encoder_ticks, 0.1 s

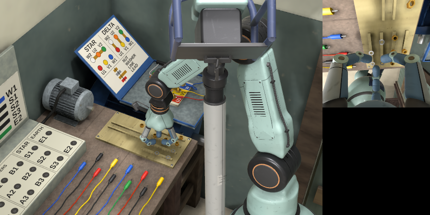R joints -35 8 124 -11 38 126, 296 215 61, 2 0 -100, 13 -99 0, 22, tips 0 -19 132, 17 10 133, -16 9 132. Torso joints 166. Base. Camera -847 685 1344, 68 -28 -67, -37 -93 2
1649,2139,3459,1924,2486,3477,22,0,-19,132,17,10,133,-16,9,132,166,0,0,2048

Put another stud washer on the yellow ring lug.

1633,2148,3477,1921,2458,3503,23,0,-19,132,17,10,133,-17,10,132,166,0,0,2048
